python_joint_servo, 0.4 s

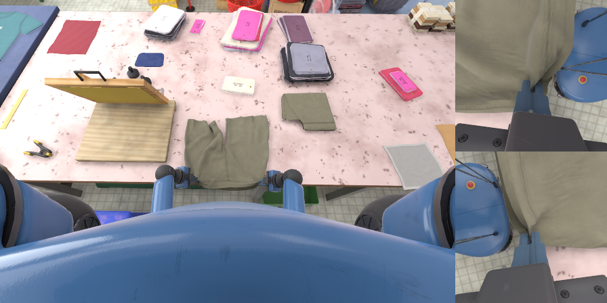R joints 12 -17 89 26 -70 -107, 328 -174 53, 15 39 -91, 99 -7 13, 3. L joints 9 -15 90 24 -70 -106, 344 170 57, 14 -36 -92, -99 -3 -14, 4. Torso joints 830. Base. Head 0 66. Camera 90 0 984, 41 0 -91, 0 -100 0
right.servo_j([0.204, -0.298, 1.560, 0.448, -1.227, -1.872])
right.gripper.move(0.003)
left.servo_j([0.150, -0.270, 1.562, 0.417, -1.225, -1.843])
left.gripper.move(0.004)
torso.move(0.830)
base.move(0.000, 0.000, 0.000)
head.move(0.001, 1.152)

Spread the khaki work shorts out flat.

right.servo_j([0.182, -0.302, 1.506, 0.395, -1.226, -1.817])
right.gripper.move(0.002)
left.servo_j([0.100, -0.229, 1.473, 0.361, -1.219, -1.845])
left.gripper.move(0.005)
